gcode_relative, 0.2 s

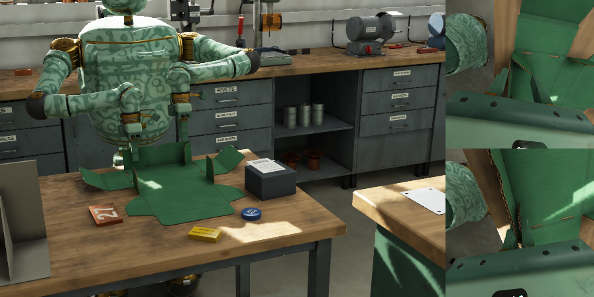R 447 -76 44, 12 1 -99, 99 0 12, 9. L 458 95 100, 8 0 -100, 99 -7 8, 47. Base. Camera 2154 -379 644, -89 33 -32, 35 94 -2

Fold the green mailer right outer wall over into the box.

T1 G91 G1 X0.6 Y0.2 Z-0.4 A0.0 B0.0 C0.0 S0.0
T2 G91 G1 X39.1 Y8.3 Z18.2 A0.7 B1.5 C-17.1 S46.7
